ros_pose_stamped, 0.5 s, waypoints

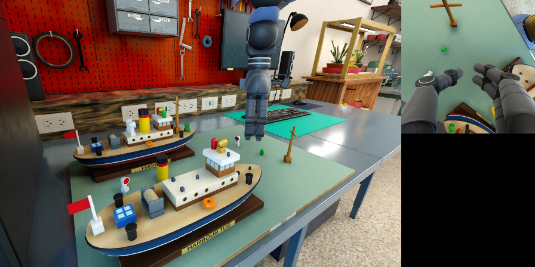R 708 -324 971, -8 2 -100, -76 65 7, 20, tips 0 -22 177, 15 21 178, -15 20 178. Camera 300 76 1174, 82 -44 -36, -47 -88 3
pose: {position: {x: 0.7078, y: -0.3235, z: 0.9714}, orientation: {x: 0.418, y: -0.907, z: -0.025, w: 0.035}}
gripper: {position: 0.0201}
thumb: {thumb_x: 0.0000, thumb_y: -0.0220, thumb_z: 0.1768}
index: {index_x: 0.0152, index_y: 0.0207, index_z: 0.1778}
middle: {middle_x: -0.0152, middle_y: 0.0204, middle_z: 0.1779}

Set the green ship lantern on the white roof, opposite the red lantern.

pose: {position: {x: 0.7418, y: -0.3980, z: 0.9221}, orientation: {x: 0.521, y: -0.853, z: -0.017, w: 0.034}}
gripper: {position: 0.0198}
thumb: {thumb_x: 0.0000, thumb_y: -0.0216, thumb_z: 0.1762}
index: {index_x: 0.0152, index_y: 0.0208, index_z: 0.1777}
middle: {middle_x: -0.0152, middle_y: 0.0205, middle_z: 0.1779}
